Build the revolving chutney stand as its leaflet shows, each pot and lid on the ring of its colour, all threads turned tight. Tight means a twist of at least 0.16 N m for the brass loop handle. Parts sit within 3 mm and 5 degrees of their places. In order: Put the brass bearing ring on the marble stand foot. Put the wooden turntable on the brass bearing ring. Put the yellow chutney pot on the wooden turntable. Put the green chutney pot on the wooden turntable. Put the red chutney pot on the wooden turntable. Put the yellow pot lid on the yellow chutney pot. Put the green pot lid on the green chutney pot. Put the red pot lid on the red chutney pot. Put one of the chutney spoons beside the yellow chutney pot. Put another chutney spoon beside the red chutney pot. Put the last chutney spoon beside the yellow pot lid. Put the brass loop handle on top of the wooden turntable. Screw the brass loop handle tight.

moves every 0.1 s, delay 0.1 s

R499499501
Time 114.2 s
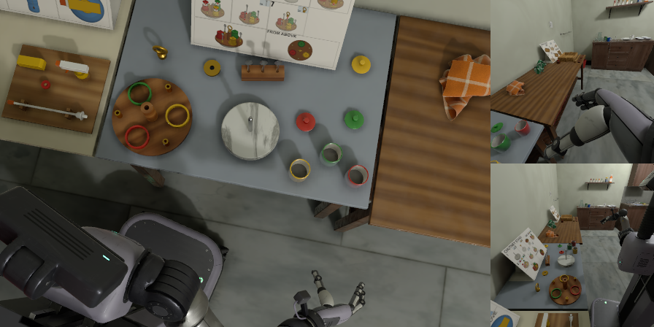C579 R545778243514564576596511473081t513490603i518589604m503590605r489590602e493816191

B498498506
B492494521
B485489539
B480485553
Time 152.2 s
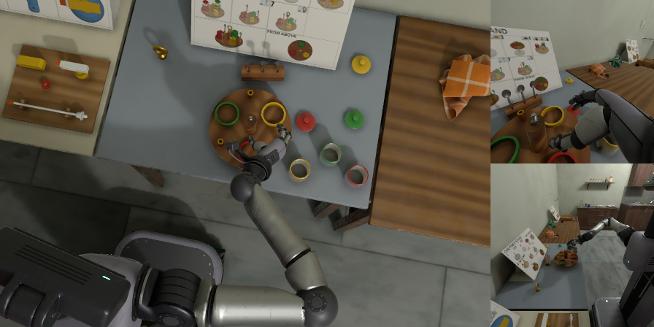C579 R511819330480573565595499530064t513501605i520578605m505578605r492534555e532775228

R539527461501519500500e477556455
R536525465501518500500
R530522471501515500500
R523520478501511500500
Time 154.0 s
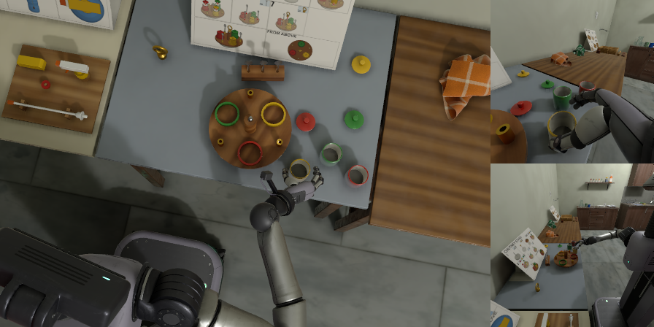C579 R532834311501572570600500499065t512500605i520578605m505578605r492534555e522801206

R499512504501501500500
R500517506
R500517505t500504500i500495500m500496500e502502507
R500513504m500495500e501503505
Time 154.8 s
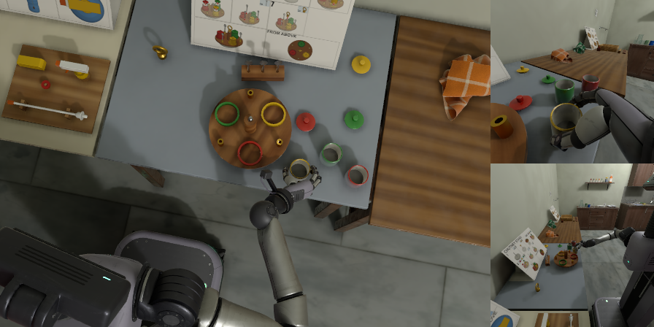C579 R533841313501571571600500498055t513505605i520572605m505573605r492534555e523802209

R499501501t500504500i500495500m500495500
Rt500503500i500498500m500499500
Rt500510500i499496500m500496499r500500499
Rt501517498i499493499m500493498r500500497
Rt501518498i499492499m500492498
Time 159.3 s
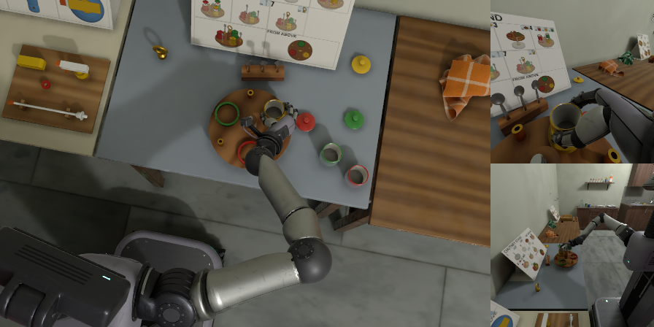C579 R516829350475571566594500535048t513508605i520568605m505569605r492536547e528761253

Rt501514499i500493500m500494500
Rt500505500i500498500m500498500
Rt500499500i500501500m500501500
Rt500498500i499502500m500502500
Rt500497500i499502500m500503500
Rm500502500
R499498500t499496500i500505500m500504500
R500491498t499495500i500507500m500506500r500499504
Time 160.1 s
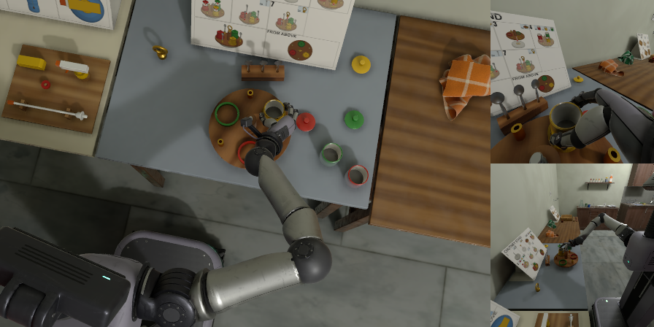C579 R516830350475571566594500535054t514505605i520571605m505572605r492536547e528761253

R501482496
R502473494r500499505
R504470492500501500500r500499505
R511479487500507500500
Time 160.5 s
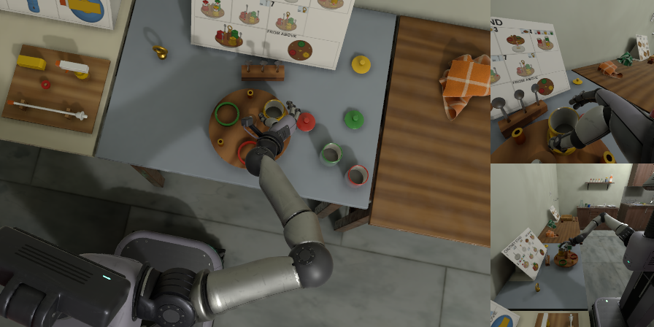C579 R516825349475571566594500535065t513500605i520578605m505578605r492535551e528760250

R520491482500514500500
R527503477500519500500r500500501
R531508475500521500500
R532511474500522500500
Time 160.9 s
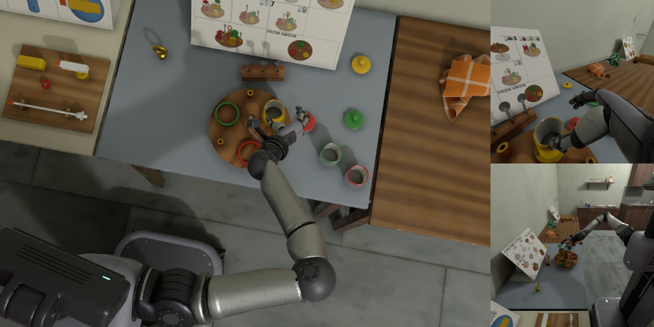C579 R522820344484571569597500523066t513500605i520578605m505578605r492534555e530761243

R532511474500523500500
R532512474500523499500
R532513474499523499500
R532513475499522499500
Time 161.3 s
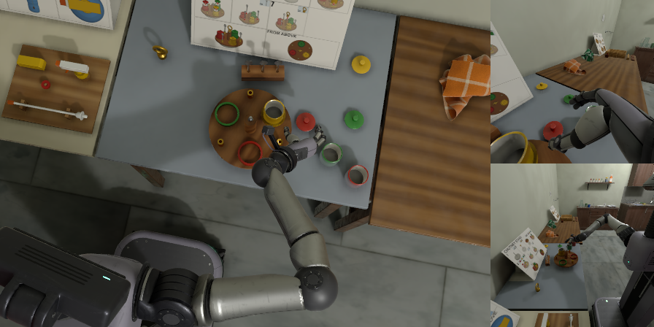C579 R534825335502570571600501497066t513500605i520578605m505578605r492534555e531764240

R531513476500521500500
R528513478500519500500
R524512481500517500500
R519512485500514500500
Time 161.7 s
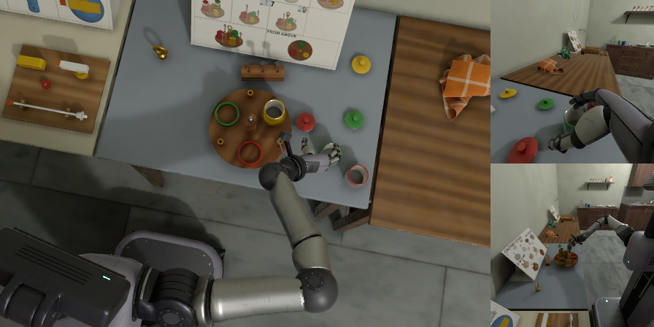C579 R546829327520571568596501472066t513500605i520578605m505578605r492534555e531767239

R514511488500511499500
R509509493
R504506496
R501502499500501500500
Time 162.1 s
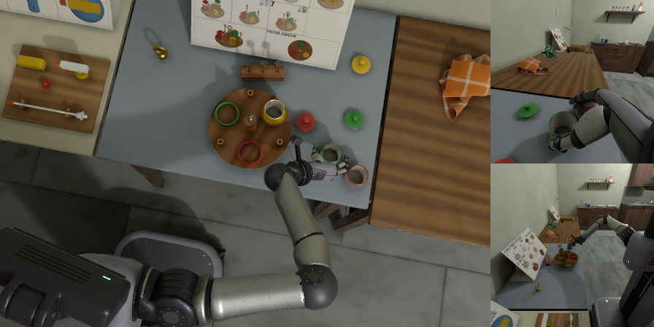C579 R552833322529571565591500459066t513500605i520578605m505578605r492534555e531767240

hold
hold
hold
R499506502
R500513504
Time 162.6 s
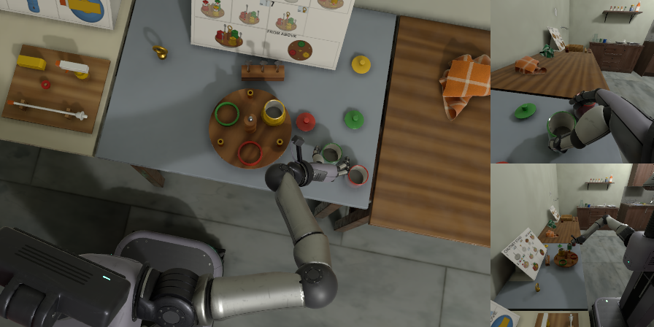C579 R553834322530570564591500458066t513500605i520578605m505578605r492534555e531767241

R501518505
R501517505499501500500t500503500i500496500m500496500
R500512503t500504500m500495500
R500507502t500504500i500496500m500495500
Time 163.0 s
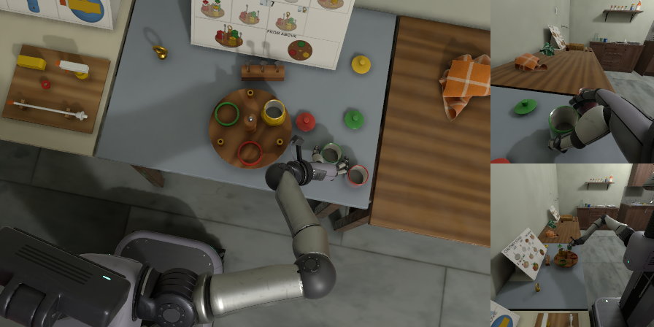C579 R553839323530571564591500458065t513500605i520577605m505578605r492534555e530766246

Rt500504500i500496500m500495500
R500501500t500504500i500496500m500495500
Rt500504500i500496500m500495500
R499500500t500504500i500495500m500495500
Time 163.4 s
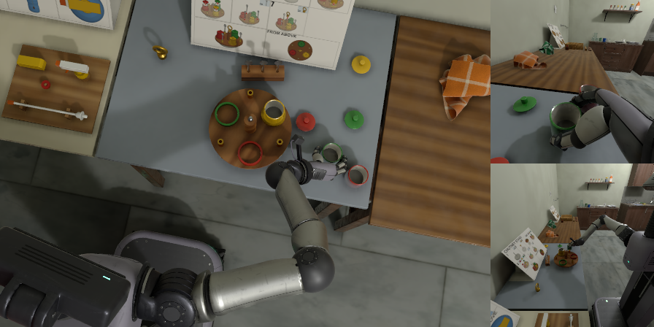C579 R553841324530571564590500457054t513505605i519572605m505571605r492534555e530766248

R499500500t500499500i500495500m499500500
Rt499500500i501500500m500499500
R499500500t500508500i500498500m500497499
R499500500t500516499i500495500m500493499r500500498
Rt501519498i499492499m500491498
Rr500500497
Rt501518498i499491499m500490498
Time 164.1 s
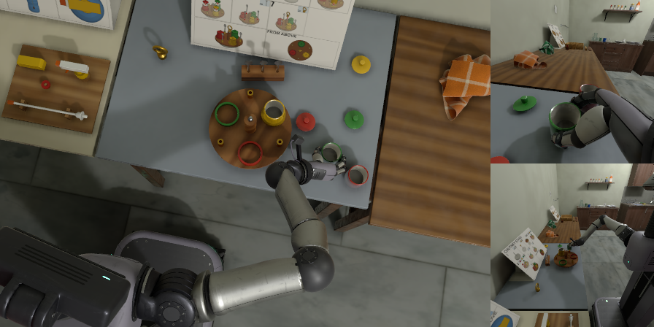C579 R553842324530571564590500457048t513508605i520569605m505569605r492534553e530766249

R499498500r500500498
R497490500r500500498
R493480499r500500498e503500485
R481468498
R467461497r500500498
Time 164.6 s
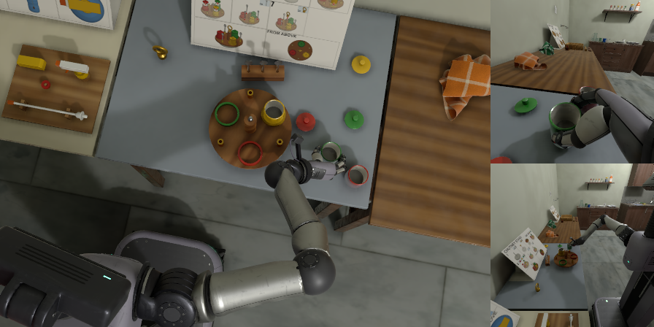C579 R552838324530571563590500457048t513508605i520569605m506568605r492534550e530766247

R453459497
R444462496
R439465496r500501498
R437468495
